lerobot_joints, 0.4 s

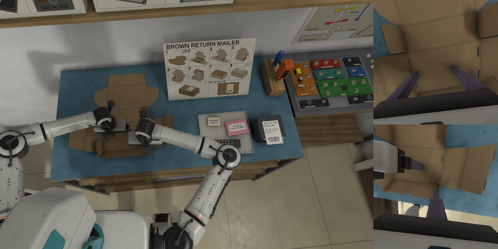R joints 82 37 -81 110 -92 88 -109, 411 -99 91, -1 14 -99, 2 -99 -14, 0. L joints 97 12 -115 80 -79 69 -115, 495 47 15, 1 0 -100, 2 -100 0, 113. Torso joints 375. Base. Camera 122 -264 1141, 35 -2 -94, -3 -100 1
{"right_j1.pos": 82.1, "right_j2.pos": 37.3, "right_j3.pos": -81.4, "right_j4.pos": 110.4, "right_j5.pos": -91.6, "right_j6.pos": 88.3, "right_j7.pos": -108.7, "right_grip.pos": 0, "left_j1.pos": 96.7, "left_j2.pos": 12.4, "left_j3.pos": -114.6, "left_j4.pos": 79.9, "left_j5.pos": -79.0, "left_j6.pos": 68.6, "left_j7.pos": -114.8, "left_grip.pos": 89, "t1.pos": 375.2, "forward.pos": 0.0, "left.pos": 0.0, "turn_left.pos": 0.0}

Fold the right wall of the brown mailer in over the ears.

{"right_j1.pos": 83.2, "right_j2.pos": 32.8, "right_j3.pos": -81.2, "right_j4.pos": 97.2, "right_j5.pos": -92.1, "right_j6.pos": 88.6, "right_j7.pos": -117.3, "right_grip.pos": 0, "left_j1.pos": 95.7, "left_j2.pos": 11.7, "left_j3.pos": -115.3, "left_j4.pos": 79.1, "left_j5.pos": -79.3, "left_j6.pos": 68.5, "left_j7.pos": -115.2, "left_grip.pos": 89, "t1.pos": 373.8, "forward.pos": 0.0, "left.pos": 0.0, "turn_left.pos": 0.0}
